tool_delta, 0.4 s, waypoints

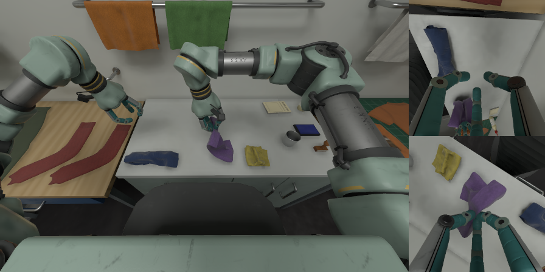R 30 384 346, 24 97 1, -97 24 -1, 1, tips 0 -12 147, 4 4 147, -6 4 147. L -272 357 386, 18 95 25, -52 -13 84, 30, tips 0 23 147, 20 -12 147, -20 -12 147. Base. Head 0 52. Camera 974, 0 79 62, 100 0 0

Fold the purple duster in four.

R496481457482500500512t500518490i479487484m521487484 L516506496500501499501t500500500i500500500m500500500 B500500500
